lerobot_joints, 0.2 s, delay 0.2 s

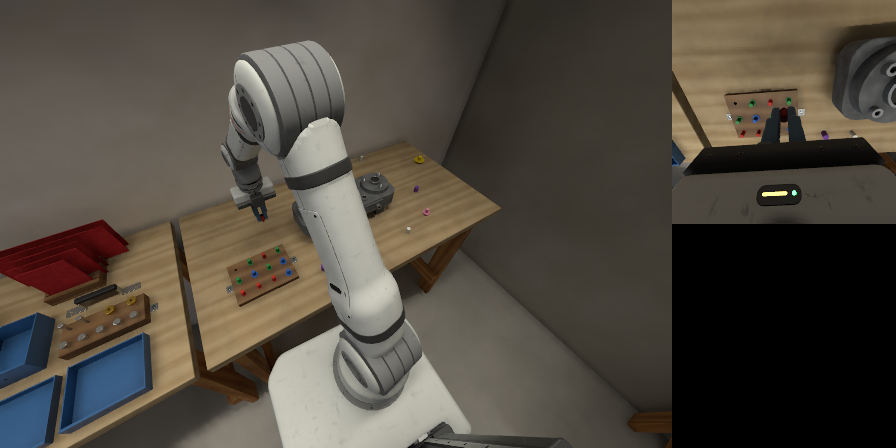R joints -12 25 107 0 49 7, 552 105 172, -1 0 -100, 8 -100 0, 10. Torso joints 557. Base. Head -26 49. Camera -7 116 725, 59 -28 -76, -44 -90 0
{"j1.pos": -11.9, "j2.pos": 25.1, "j3.pos": 106.7, "j4.pos": 0.4, "j5.pos": 48.8, "j6.pos": 7.1, "grip.pos": 9, "t1.pos": 557.3, "forward.pos": 0.0, "left.pos": 0.0, "turn_left.pos": 0.0, "pan.pos": -25.9, "tilt.pos": 49.4}

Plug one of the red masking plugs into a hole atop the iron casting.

{"j1.pos": -1.7, "j2.pos": 25.3, "j3.pos": 101.4, "j4.pos": -0.1, "j5.pos": 53.6, "j6.pos": -2.4, "grip.pos": 0, "t1.pos": 557.2, "forward.pos": 0.0, "left.pos": 0.0, "turn_left.pos": 0.0, "pan.pos": -25.9, "tilt.pos": 49.4}
